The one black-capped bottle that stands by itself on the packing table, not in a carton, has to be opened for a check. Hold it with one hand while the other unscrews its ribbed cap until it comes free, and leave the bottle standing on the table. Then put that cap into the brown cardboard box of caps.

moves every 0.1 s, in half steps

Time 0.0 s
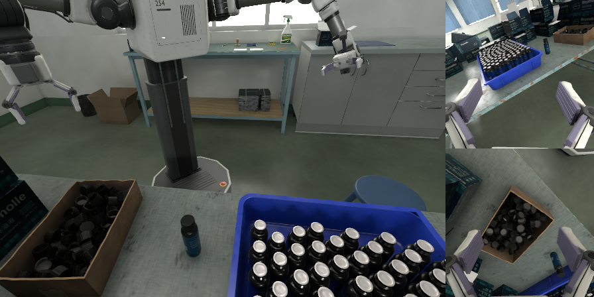C534 R393549364500600500581500558096e327475402 L602547439445507417423535554096e585484510

R497498503 L499498502
R497504503 L499504502
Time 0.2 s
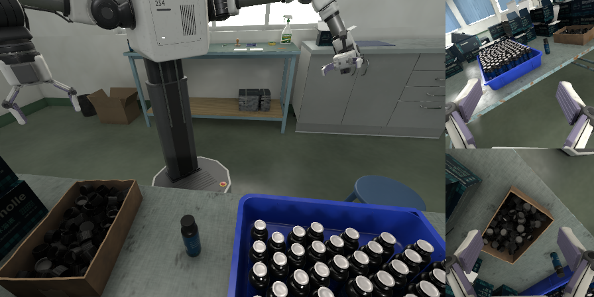C534 R393549364500600500581500558096e327475402 L602547439445507417423535554096e585484510

R497518503e505510498 L499518502e500524496
R498534504e503530499 L498534504e499540497
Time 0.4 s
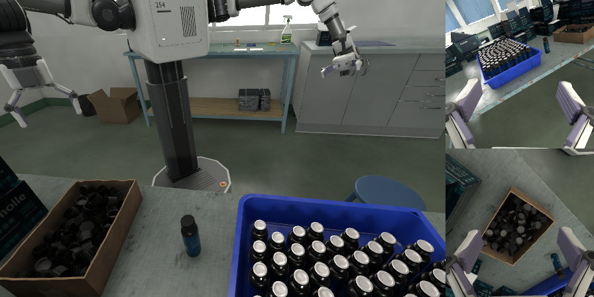C534 R393552364500600500581500558096e327476402 L602550439445507417423535554096e585486510

R498544504e503538497 L499546502e499552497
R497548503e505538498 L499548502e499554493
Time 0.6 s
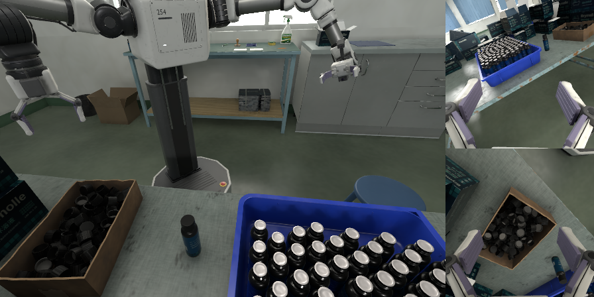C534 R393557364500600500581500558096e327481402 L602555439445507417423535554096e585491510

R497544503e505534498 L499544502e499550493
R498536505e504532500 L498536504e499542497
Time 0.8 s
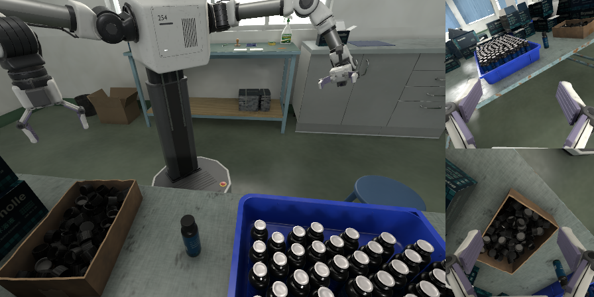C534 R393562364500600500581500558096e328486402 L602560439445507417423535554096e585497509

R498518505e504520500 L498518504e500526500
hold
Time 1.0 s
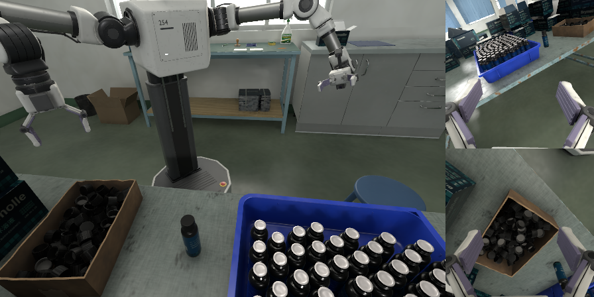C534 R393564364500600500581500558096e327490402 L602562439445507417423535554096e585499510

R497498503
hold
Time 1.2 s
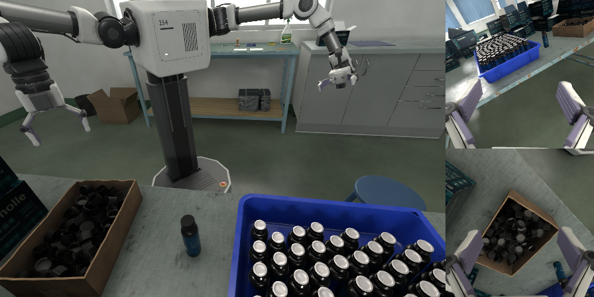C534 R393564364500600500581500558096e327489403 L602561440445507417423535554096e585499510

hold
R497500501498502499500 L498500499
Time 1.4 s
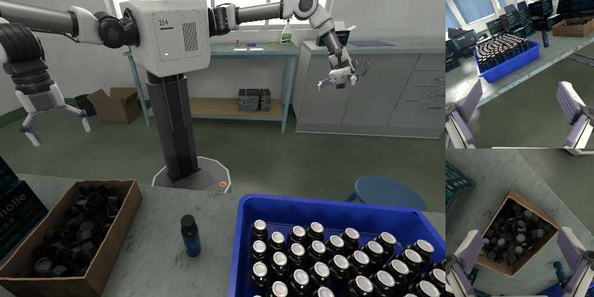C534 R393564364500600500581500558096e328489402 L602562439445507417423535554096e585499510

R502502495497518497500 L484504491
R511506485497536492500 L467510481502500501500
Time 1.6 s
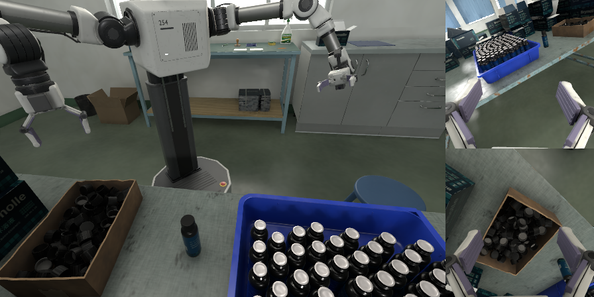C534 R394565362501600499586499550096e328489402 L600562438445507417423535554096e585499509

R519512471497554488500 L441520460504500502500
R528514462494568484500 L420530444506502501500
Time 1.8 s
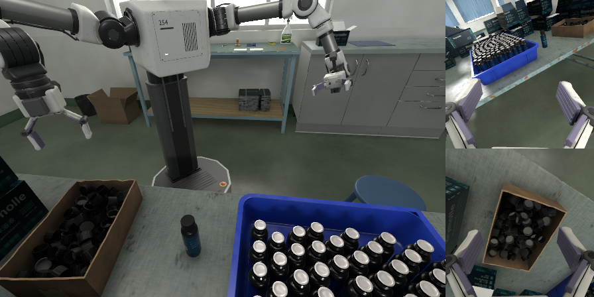C534 R397566359506600497595495530096e331484401 L592565433445508417423533554096e584498506

R535516452494578480500 L406534436508502501500
R539516447494582475500 L400534433507502503500
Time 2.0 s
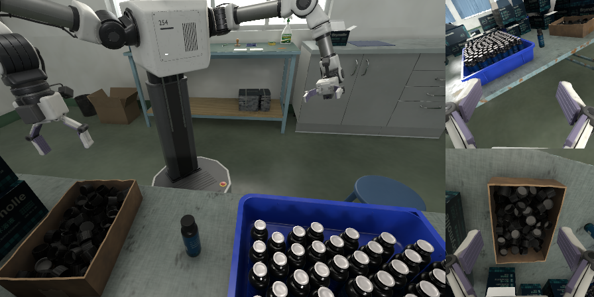C534 R401568353511599492599489501096e336479399 L582569425444510418423531556096e581497499

R542516444494584473500 L399536433507502503500
R547516444496584470500 L397536432507502503500
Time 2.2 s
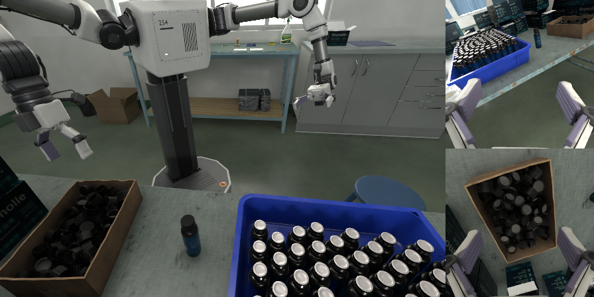C534 R406570347517598486593479471096e342475396 L571573418443512418423529557096e576497490

R553516445497580468500 L398536430506502505500
R555516446498576464500 L398536430506502505500
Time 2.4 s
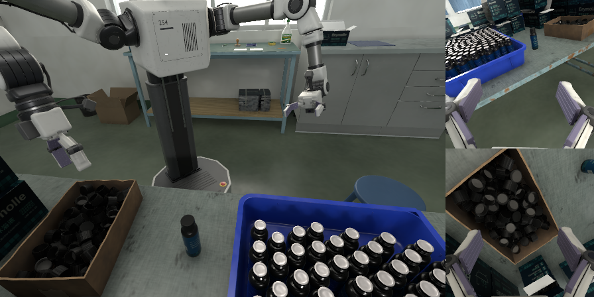C534 R411572341524595480578469445096e349471392 L560577410443513419423526559096e570498481

R560516448501574463500 L397538432506502505500
R563516452505570460500 L399536433507502508500
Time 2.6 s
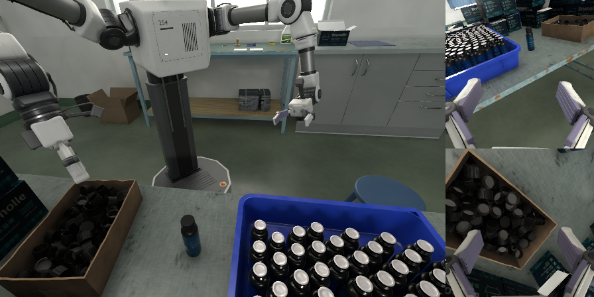C534 R418575335530592474556461426096e358469389 L549581402442514420423522560096e563501472

R570518457506568457500 L397536432507502508500
R574520463509564456500 L399534431507502508500
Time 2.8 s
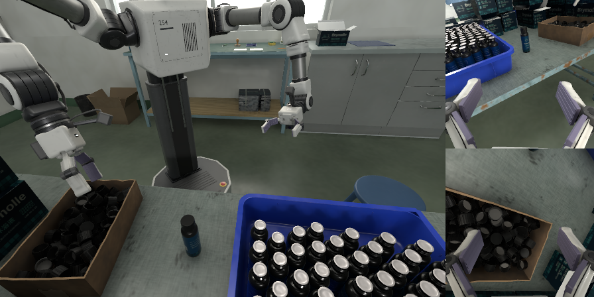C534 R426577330536588469529457414096e367469385 L538585394440515421423518561096e555504464

R578522472512558453500 L399534433507502510500
R585524477516556450500 L397536432507502510500
